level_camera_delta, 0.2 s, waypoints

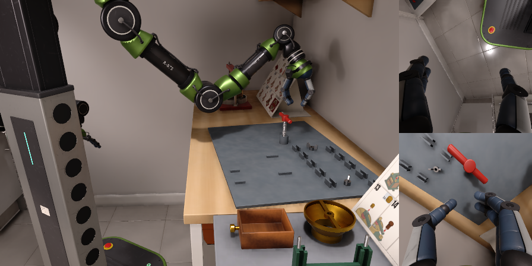R 347 300 1073, -1 100 -1, -77 0 64, 32, tips 0 -25 146, 12 24 147, -12 24 147. L -571 593 1312, 15 95 26, -48 30 -82, 126, tips 0 75 145, 12 -74 147, -12 -74 147. Base. Camera 1339, -1 36 93, 100 4 0

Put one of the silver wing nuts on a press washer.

R525533430501509499501t500500500i500500500m500501500 L500500500i500500500m500500500 B500500500
